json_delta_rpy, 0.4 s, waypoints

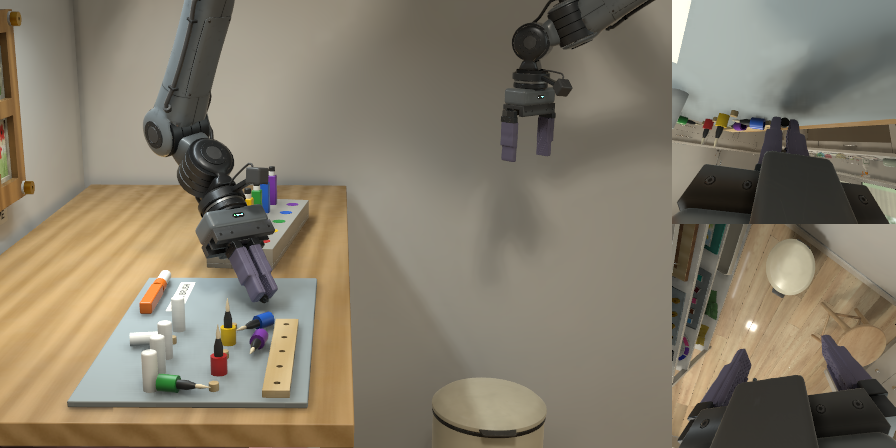R 80 -250 140, 0 0 -100, -17 -99 0, 94. L 95 456 37, -69 15 -71, -20 -98 0, 10. Base. Camera -761 1309 437, 63 -74 -25, -76 -65 0

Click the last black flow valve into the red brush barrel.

{"right": {"position": {"x": 0.0, "y": 0.3, "z": -0.1}}, "left": {"position": {"x": 48.4, "y": -36.0, "z": 53.4}, "rotation": {"roll": -5.5, "pitch": -24.8, "yaw": -3.4}, "grip": 0.00}}
